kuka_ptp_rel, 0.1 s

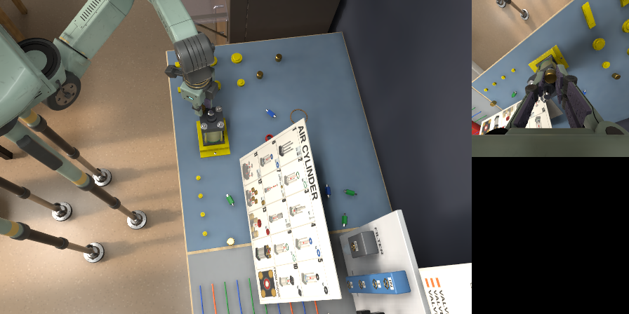R joints -12 107 67 114 65 103 140, 486 -301 1002, 0 0 -100, 93 38 0, 20. Torso joints 617. Base. Camera 224 -694 1938, 24 23 -95, 74 -68 2

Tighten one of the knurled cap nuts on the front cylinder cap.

PTP_REL {A1 -0.02, A2 -0.39, A3 -0.36, A4 0.21, A5 0.18, A6 0.18, A7 2.03}
GRIP(12.6)
